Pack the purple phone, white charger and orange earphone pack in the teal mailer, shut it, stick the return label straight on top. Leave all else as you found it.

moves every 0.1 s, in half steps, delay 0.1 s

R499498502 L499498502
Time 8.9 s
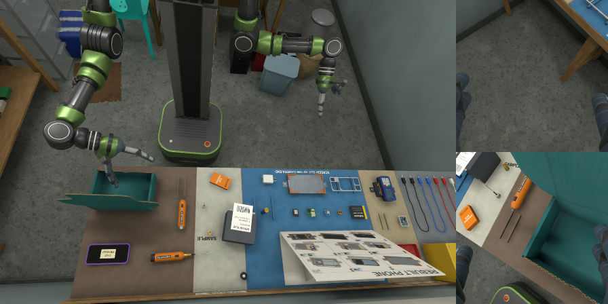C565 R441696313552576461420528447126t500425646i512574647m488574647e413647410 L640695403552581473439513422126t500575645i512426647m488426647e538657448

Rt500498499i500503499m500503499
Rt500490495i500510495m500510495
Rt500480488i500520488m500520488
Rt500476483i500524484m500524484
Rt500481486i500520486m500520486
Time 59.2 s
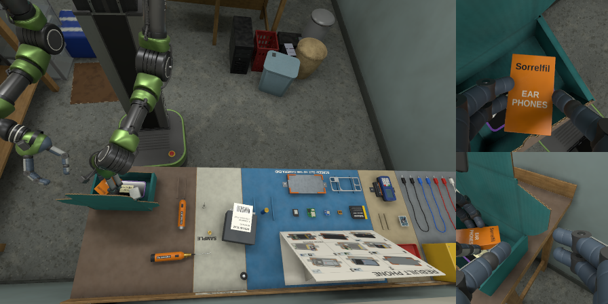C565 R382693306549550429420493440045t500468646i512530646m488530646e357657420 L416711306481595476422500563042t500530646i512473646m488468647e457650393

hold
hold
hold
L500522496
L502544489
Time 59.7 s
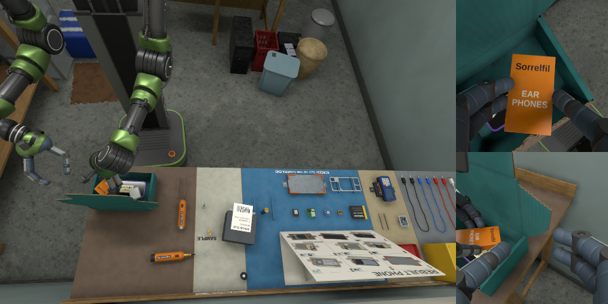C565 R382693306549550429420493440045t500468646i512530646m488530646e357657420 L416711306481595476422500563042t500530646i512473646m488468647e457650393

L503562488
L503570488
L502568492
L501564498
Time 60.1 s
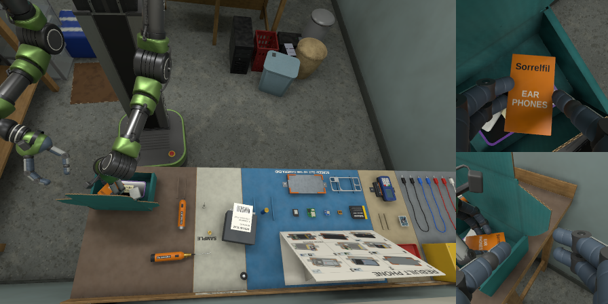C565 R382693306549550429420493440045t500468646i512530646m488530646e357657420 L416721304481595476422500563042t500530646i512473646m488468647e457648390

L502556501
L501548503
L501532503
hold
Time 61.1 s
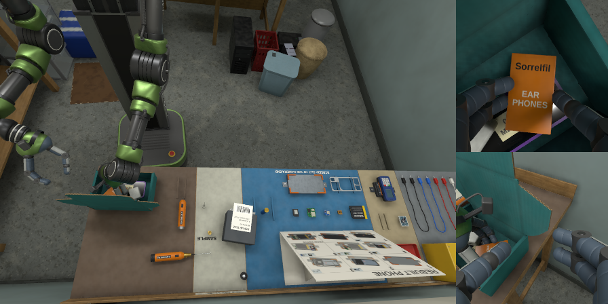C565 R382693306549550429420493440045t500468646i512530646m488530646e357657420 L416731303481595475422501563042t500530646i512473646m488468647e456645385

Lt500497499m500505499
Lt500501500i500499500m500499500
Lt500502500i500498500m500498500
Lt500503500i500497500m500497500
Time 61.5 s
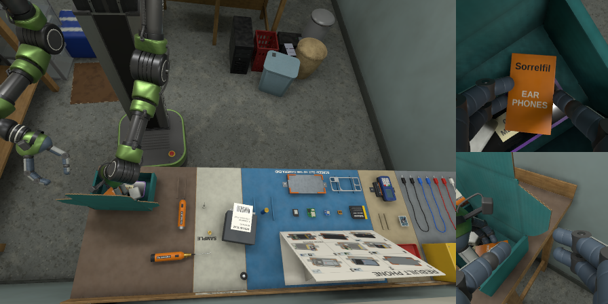C565 R382693306549550429420493440045t500468646i512530646m488530646e357657420 L416731303481595475422501563044t500531646i512473646m488467647e456645385

Lt500504500i500495500m500497500
Lt500506500i500492501m500495500
Li500491501
Lt500503500i500491501m500498500
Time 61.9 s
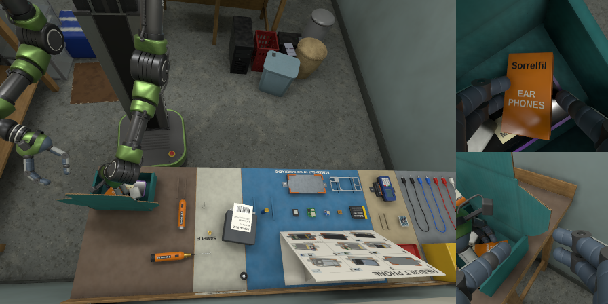C565 R382693306549550429420493440045t500468646i512530646m488530646e357657420 L416731303481595476422501563054t500536646i512467646m488463647e456645385

Li500494501m500501500
Li500499500
Li500502500
hold
L501482503
L501458503
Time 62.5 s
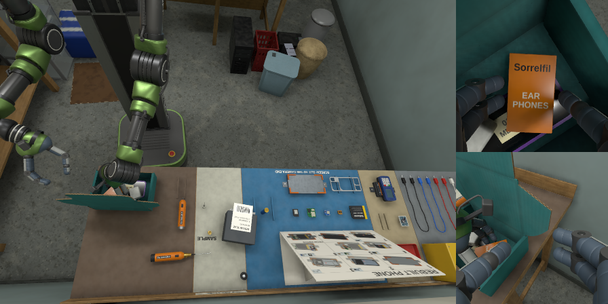C565 R382693306549550429420493440045t500468646i512530646m488530646e357657420 L416731304481595476422500563058t500538646i512462647m488463647e456645385

L501432506
L501412510
L501410514
L501422517
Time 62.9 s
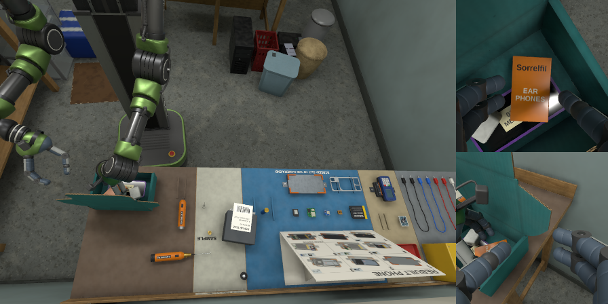C565 R382693306549550429420493440045t500468646i512530646m488530646e357657420 L416723304481595476422500563057t500538646i512463647m488463647e457647389

L501446514
L501468510
hold
hold
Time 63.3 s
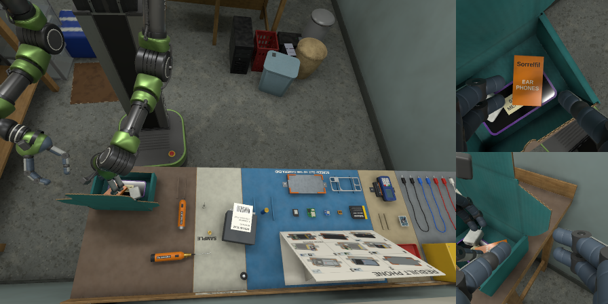C565 R382693306549550429420493440045t500468646i512530646m488530646e357657420 L416713306481595476422500563057t500538646i512463647m488463647e457649393

hold
hold
R505506484 L501490503494506499500t500502500i500499500m500499500
R511516462 L501482503485512498500
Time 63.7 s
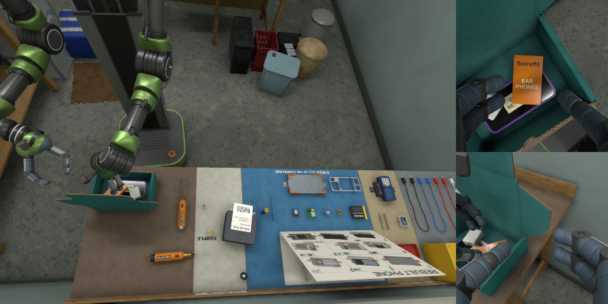C565 R382693305549550429420493440045t500468646i512530646m488530646e357657420 L416713306481595476422500563058t500538646i512463647m488463647e457650393

R519526442 L502470501477520495500
R523530432 L502464501471526494500
R523528436 L503460502466530494500
R518522448 L502458504465532492500
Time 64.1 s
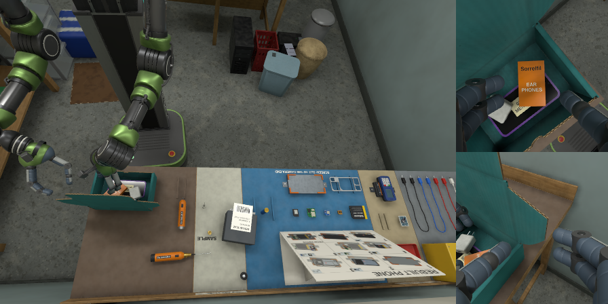C565 R385697297549550429420493440045t500468646i512530646m488530646e356657412 L416708306480592467429510570060t500539645i512462647m488462647e458651396

R512512470 L504458505462532493500
R507504485 L502458504462534493500
L502458504462534493500
L503456502463534491500
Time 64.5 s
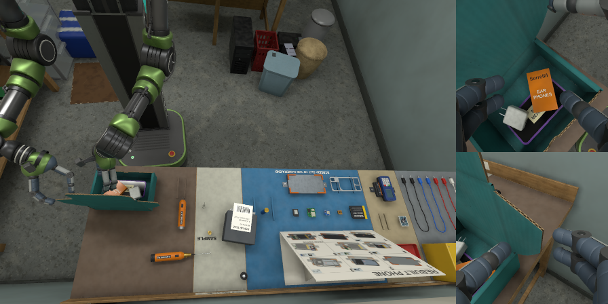C565 R386699291549550429420493440045t500468646i512530646m488530646e355657406 L416702306476585452443528578060t500539645i512462647m488462647e459653402

L506456501463532491500
L504454500463532491500
L507452500463534491500
L506450499463534491500
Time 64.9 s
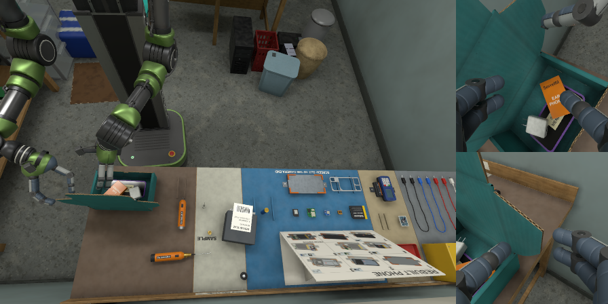C565 R386699291549550429420493440045t500468646i512530646m488530646e355657405 L417695305470575441459546579060t500539645i512462647m488462647e460655408

L507446500462534493500
L508442498462532493500
L510434495462532493500
L515428488463532491500
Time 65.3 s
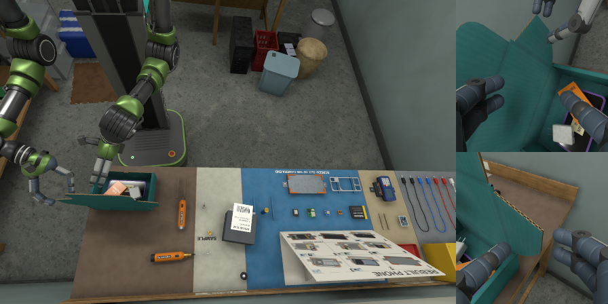C565 R386699291549550429420493440045t500468646i512530646m488530646e355657405 L418686305461563433475563574060t500539645i512462647m488462647e461656412

L526422473462534493500
L539422459462534493500
L552448445464532494500
L558482439466528494500
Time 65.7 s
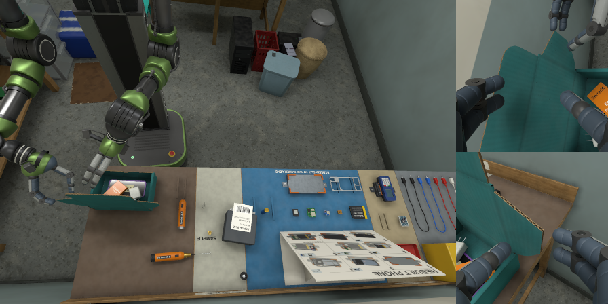C565 R386699291549550429420493440045t500468646i512530646m488530646e355657405 L421674300451551429490578562060t500539645i512462647m488462647e462655411

L552508445473524495500
L542518458479518496500
L527514475
hold
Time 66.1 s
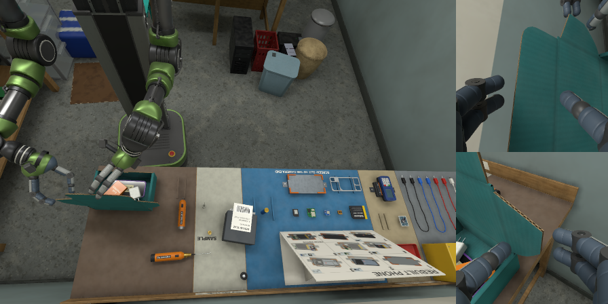C565 R386699291549550429420493440045t500468646i512530646m488530646e355657405 L429674291442542430500586551060t500539645i512462647m488462647e464654406

hold
L502500501498500499500
hold
hold
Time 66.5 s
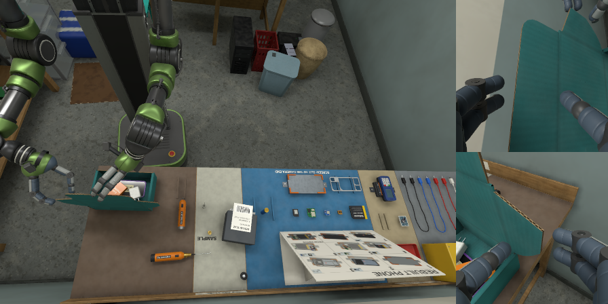C565 R386699291549550429420493440045t500468646i512530646m488530646e355657405 L430675290442541429501587550060t500539645i512462647m488462647e464654406

L499516490
L498530480
L499538483493500500500
L500536496484500500500
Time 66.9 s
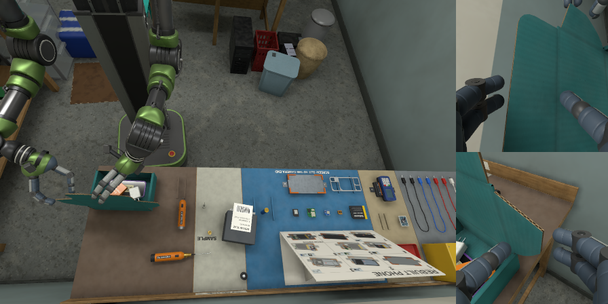C565 R386699291549550429420493440045t500468646i512530646m488530646e355657405 L430678288442540429501587549060t500539645i512462647m488462647e464654405

L501528510472500499500
L500518519465500500500
L501510522460500501500
L500508523458500500500
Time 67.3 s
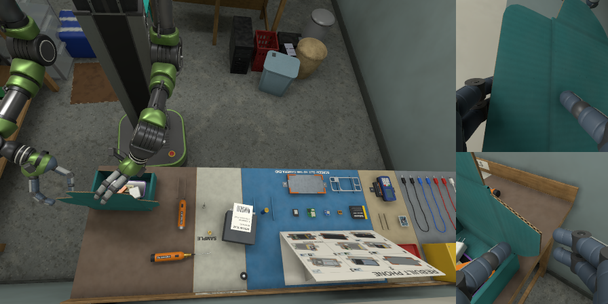C565 R386699291549550429420493440045t500468646i512530646m488530646e355657405 L430682289442530425501593537060t500539645i512462647m488462647e464655409

L500508523457500502500
L500510523455500501500
L500510523455500501500
L500510523456500499500i500502500
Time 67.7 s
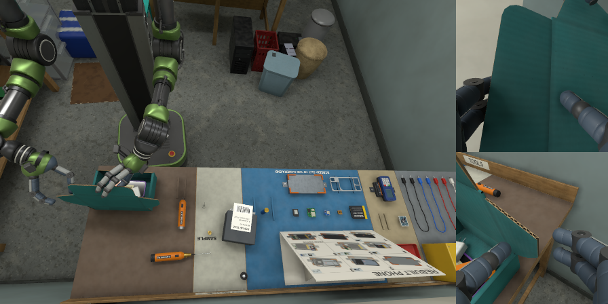C565 R386699291549550429420493440045t500468646i512530646m488530646e355657405 L430683291441514420500598517061t500539645i512460647m488462647e465657419

L501512522456500499500
L500514519455500501500i500504499
L501516517455500501500
L501518517455500501500i500505499
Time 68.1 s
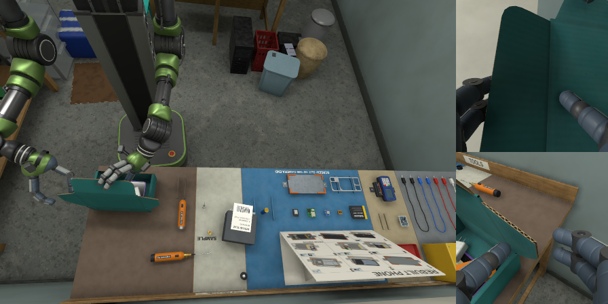C565 R386699291549550429420493440045t500468646i512530646m488530646e355657405 L430684295441493419500600491061t500539645i512460647m488462647e465657426

L501520514455500501500
L501526514458498500500i500505500
L502542520472498499500
L503558525491498499500t500503501i500506500
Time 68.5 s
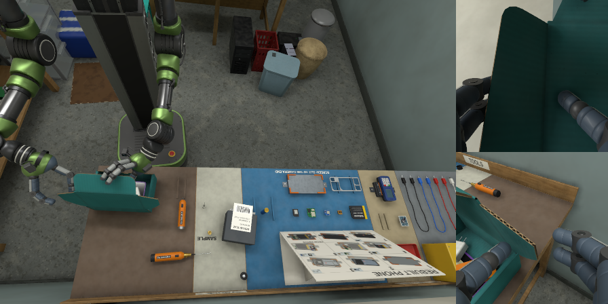C565 R386699291549550429420493440045t500468646i512530646m488530646e355657405 L430687297441474423499595469059t500537645i512460647m488462647e465657428

L502562527510498499500
L500554523524500499500t500501500i500509499
L500542519531500500500i500509499m500501499
L501534514533500499500t500499499i500510499
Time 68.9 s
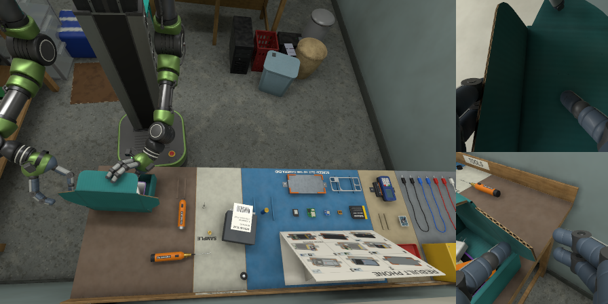C565 R386699291549550429420493440045t500468646i512530646m488530646e355657405 L430695301442478422500596473063t500540646i512458647m488461647e465657429

L500528512532500498500t500499500i500511499
L501522510531500500500i500511499m500502500
L500512512531500500500
L502504513529500499500i500509499
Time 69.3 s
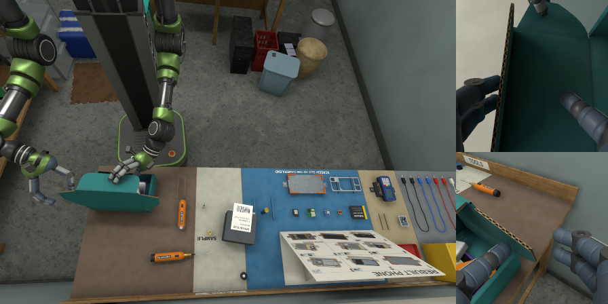C565 R386699291549550429420493440045t500468646i512530646m488530646e355657405 L430700302442491419500599489061t500539646i512462646m488459647e465657430

L500500512522500499500m500504500
Lm500505500
L501502506507500500500m500506500
L501502503i500505500
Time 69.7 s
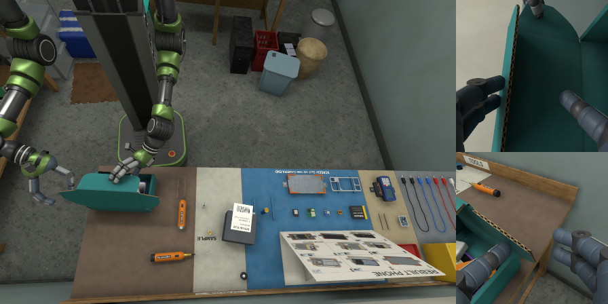C565 R386699291549550429420493440045t500468646i512530646m488530646e355657405 L430700304442500419500600500060t500539646i512464646m488460647e465657432

Lm500506500
Li500504500
L500500504504500500500m500507500
L499486513516500500500i500503500
L500472523529500502500m500507499
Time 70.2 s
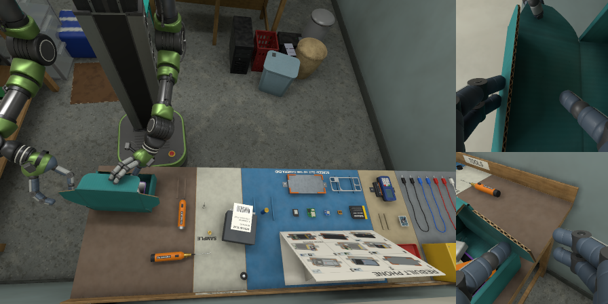C565 R386699291549550429420493440045t500468646i512530646m488530646e355657405 L430700304442501419500600500059t500539646i512465647m488460647e465657432

L501456533539500501500i500502500
L502450543545500499500i500501500m500506499
L506456560546498502500i500500499
L510470572544494506500
